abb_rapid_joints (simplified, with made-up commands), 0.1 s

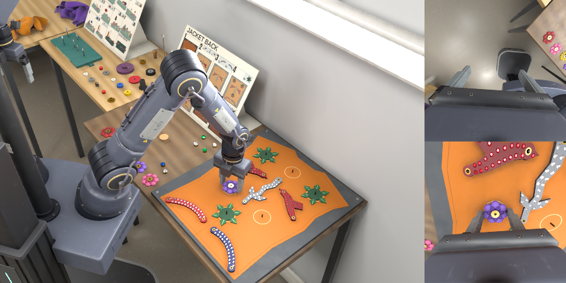R joints 45 20 -7 114 -19 32 -19, 276 -481 33, 0 0 -100, -29 -96 0, 54. L joints -22 -4 -24 110 -22 74 5, 340 300 259, 0 0 -100, 0 -100 0, 110. Torso joints 502. Base. Camera -644 -695 1086, 71 21 -68, 29 -96 0
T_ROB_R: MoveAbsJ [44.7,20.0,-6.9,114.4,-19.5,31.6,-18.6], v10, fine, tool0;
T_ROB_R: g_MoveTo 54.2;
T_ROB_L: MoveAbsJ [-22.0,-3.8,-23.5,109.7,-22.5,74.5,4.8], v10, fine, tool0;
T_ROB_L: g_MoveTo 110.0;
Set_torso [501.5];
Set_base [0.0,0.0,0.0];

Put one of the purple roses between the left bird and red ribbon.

T_ROB_R: MoveAbsJ [44.8,21.0,-7.1,114.2,-19.6,30.7,-18.5], v50, fine, tool0;
T_ROB_R: g_MoveTo 44.4;
Set_base [0.0,-0.2,0.0];
